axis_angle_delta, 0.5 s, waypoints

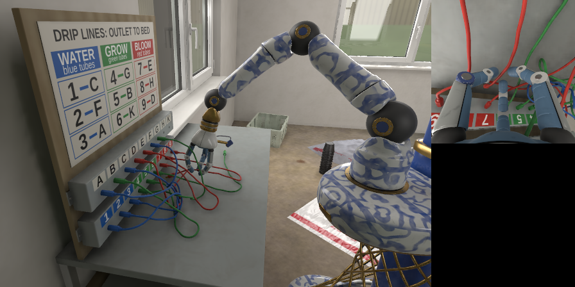R 538 -267 54, 27 10 -96, 43 88 21, 20, tips 0 -18 146, 16 9 146, -16 9 147. Base. Camera 632 582 529, -17 -90 -40, -98 18 0

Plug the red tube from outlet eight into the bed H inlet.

position: 0.1 0.1 -0.2; rotation: -0.60 -0.54 -0.59 0.1; gripper: 1.1; thumb: 0.0 0.4 0.0; index: -0.4 -0.2 0.0; middle: 0.4 -0.3 0.0
base: 0.0 0.0 0.0
